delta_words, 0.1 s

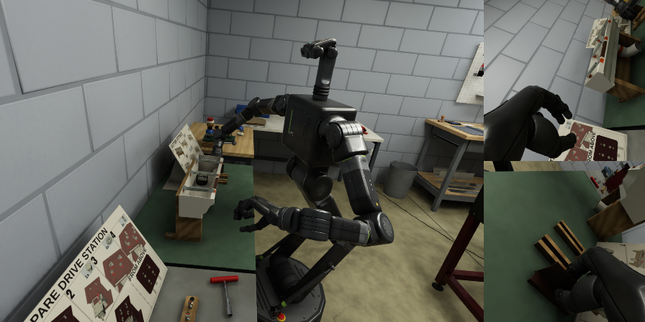R -100 745 1539, -18 98 -2, 12 0 -99, 0, tips 15 38 124, 21 51 126, 4 53 124, -13 49 122, -28 50 109. L 42 471 632, -70 71 10, 39 50 -77, 22, tips 15 -28 125, 24 -65 126, 6 -65 126, -10 -40 66, -22 -39 59. Base. Camera 772, 4 40 92, 100 -9 0

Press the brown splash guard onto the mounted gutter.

R up 11 away 1t501512496i499492497m500499499r501498499l500500500 L right 0 tipaway 0 close 1t500501500i500499499m500500500r500500499l500500499 B500500500
